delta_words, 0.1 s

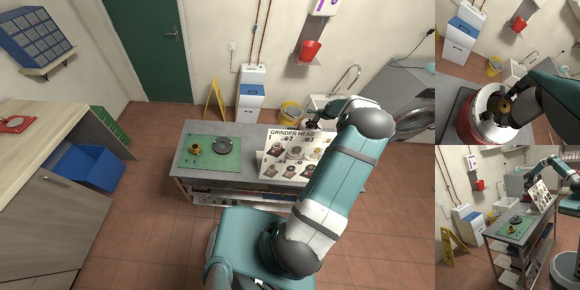R 569 641 597, -1 100 -2, 54 2 84, 20, tips 15 22 125, 15 72 126, 6 43 75. Base. Camera 796, 0 82 57, 100 0 0

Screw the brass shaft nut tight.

R down 1 tipaway 1 close 1t501500500i500499500m500500500 B500500500
